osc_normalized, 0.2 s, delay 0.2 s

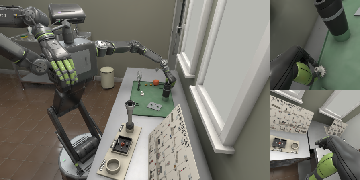R 392 -243 443, 0 0 -100, 100 0 0, 96, tips 15 -12 123, 21 106 124, 4 106 125, -13 107 122, -28 104 102. L 443 618 39, 0 0 -100, -98 19 0, 3, tips 15 -32 125, 16 -58 126, 7 -44 68, -10 -40 60, -21 -40 54. Base. Camera 953 -516 721, -53 68 -51, 78 63 3

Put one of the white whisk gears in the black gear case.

[0.000, 0.000, 0.000, 0.000, 0.000, 0.000, -1.00, 0.000, 0.000, 0.000, 0.000, 0.000, 0.000, 0.000, 0.000, 0.000, 0.000, 0.000, 0.000, 0.000, 0.000, 0.000, -0.001, 0.000, 0.178, 0.000, 0.000, 0.000, 0.99, 0.000, 0.000, 0.000, 0.000, 0.000, 0.000, 0.000, -0.004, -0.006, 0.000, 0.000, 0.000, -0.003, -0.006, -0.003, 0.000, 0.000, 0.000]
